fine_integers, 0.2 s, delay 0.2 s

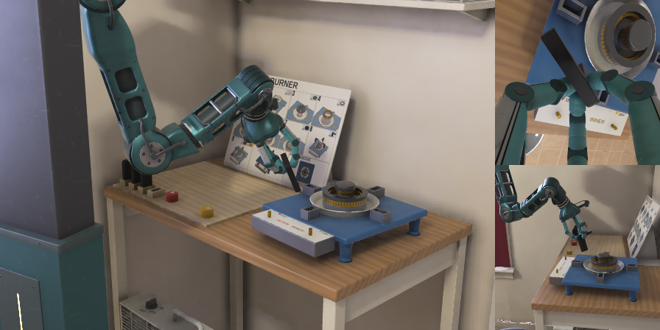R 447 -205 164, 38 -31 -87, -44 -89 13, 11, tips 0 -10 150, 18 10 154, -9 5 150. Base. Camera -923 -949 646, 81 50 -29, 52 -85 0
44665,-20490,16437,27690,-5915,6560,1106,0,-1040,15039,1753,1012,15365,-939,542,15005,0,0,0

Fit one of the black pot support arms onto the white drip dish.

43661,-24716,16546,26963,-13499,4366,33,0,-589,14839,170,64,14596,-330,126,14640,-9,0,-1
